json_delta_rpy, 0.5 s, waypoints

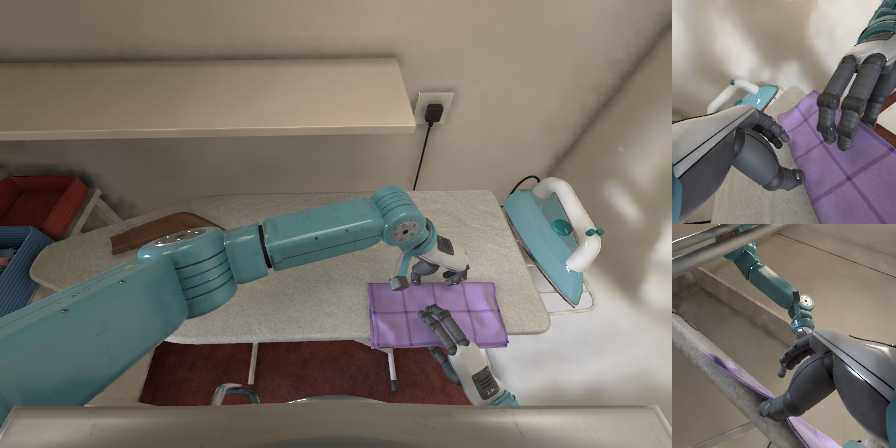R 268 -172 914, 77 40 -49, 44 23 87, 63, tips 15 6 125, 21 83 125, 4 84 125. L 357 -192 936, 0 0 -100, -5 100 0, 47, tips 15 -16 124, 21 -77 125, 4 -78 125. Base. Head 0 54. Camera 105 0 1478, 58 0 -81, 0 -100 0

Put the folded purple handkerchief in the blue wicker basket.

{"right": {"position": {"x": -2.4, "y": -1.3, "z": -4.6}, "grip": 0.49, "thumb": {"thumb_x": 0.0, "thumb_y": 6.4, "thumb_z": 0.0}, "index": {"index_x": 0.0, "index_y": -9.5, "index_z": 0.0}, "middle": {"middle_x": 0.0, "middle_y": -9.5, "middle_z": 0.0}}, "left": {"thumb": {"thumb_x": 0.1, "thumb_y": 0.3, "thumb_z": 0.0}, "index": {"index_x": 0.0, "index_y": -0.1, "index_z": 0.0}, "middle": {"middle_x": 0.0, "middle_y": -0.1, "middle_z": 0.0}}}
